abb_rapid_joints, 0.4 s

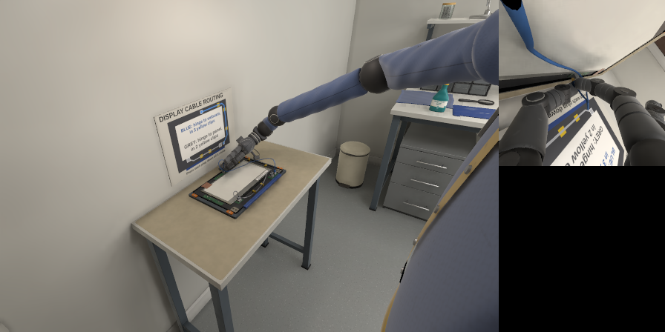R joints 68 43 -98 57 -19 52 -6, 954 -273 867, 18 88 -44, -74 41 53, 54, tips 0 -17 178, 15 -3 167, -15 122 159. Torso joints 829. Base. Camera 164 330 1468, 61 -59 -52, -72 -70 -5
MoveAbsJ [67.8,42.7,-98.5,57.3,-19.4,52.0,-5.8], vmax, fine, tool0;
g_MoveTo 54.2;
Set_thumb [0.0,-16.8,177.9];
Set_index [15.2,-2.6,167.4];
Set_middle [-15.2,122.3,159.1];
Set_torso [829.1];
Set_base [0.0,0.0,0.0];

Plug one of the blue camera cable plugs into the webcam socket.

MoveAbsJ [67.7,42.7,-98.4,57.4,-19.4,51.9,-5.8], vmax, fine, tool0;
g_MoveTo 39.1;
Set_thumb [0.0,-7.5,174.5];
Set_index [15.2,-13.8,160.2];
Set_middle [-15.2,122.4,159.1];
